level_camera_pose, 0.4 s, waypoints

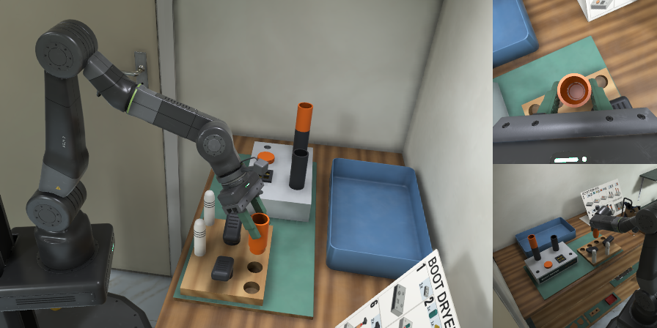R 65 715 826, 48 84 -25, -46 0 -89, 43. Base. Camera 1673, 3 55 83, 100 -5 0
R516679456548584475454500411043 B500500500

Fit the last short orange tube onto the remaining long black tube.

R526661476552584487475500403035 B500499500
